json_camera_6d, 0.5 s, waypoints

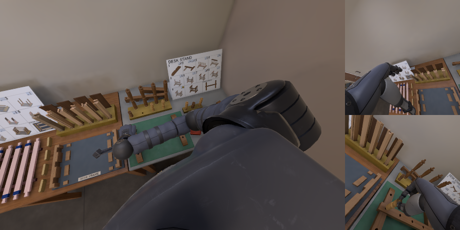R -230 117 671, -3 41 91, -30 -88 38, 0, tips 15 36 124, 16 56 126, 7 45 63, -10 43 56, -22 42 51. L -499 -71 249, 0 48 88, 65 67 -36, 96, tips 15 12 123, 21 -106 124, 4 -106 125, -13 -107 122, -28 -104 102. Base. Head -41 62. Camera 801, 0 -48 -88
{"right": {"position": [-0.230, 0.117, 0.671], "rotation": [-0.954, 0.262, -0.147, -0.299, -0.875, 0.380], "gripper": 0.000, "thumb": [0.015, 0.036, 0.124], "index": [0.016, 0.056, 0.126], "middle": [0.007, 0.045, 0.063], "ring": [-0.010, 0.043, 0.056], "little": [-0.022, 0.042, 0.051]}, "left": {"position": [-0.499, -0.071, 0.249], "rotation": [0.758, -0.574, 0.310, 0.652, 0.666, -0.362], "gripper": 0.096, "thumb": [0.015, 0.012, 0.123], "index": [0.021, -0.106, 0.124], "middle": [0.004, -0.106, 0.125], "ring": [-0.013, -0.107, 0.122], "little": [-0.028, -0.104, 0.102]}, "base": [0.000, 0.000, 0.000], "head": [-0.710, 1.074]}

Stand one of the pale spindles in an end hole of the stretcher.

{"right": {"position": [-0.230, 0.122, 0.681], "rotation": [-0.954, 0.262, -0.147, -0.299, -0.875, 0.380], "gripper": 0.000, "thumb": [0.016, 0.044, 0.122], "index": [0.018, 0.048, 0.122], "middle": [0.007, 0.045, 0.063], "ring": [-0.010, 0.043, 0.055], "little": [-0.021, 0.041, 0.051]}, "left": {"position": [-0.499, -0.071, 0.249], "rotation": [0.758, -0.574, 0.310, 0.652, 0.666, -0.361], "gripper": 0.096, "thumb": [0.015, 0.012, 0.123], "index": [0.021, -0.106, 0.124], "middle": [0.004, -0.106, 0.125], "ring": [-0.013, -0.107, 0.122], "little": [-0.028, -0.104, 0.102]}, "base": [0.000, 0.000, 0.000], "head": [-0.708, 1.073]}
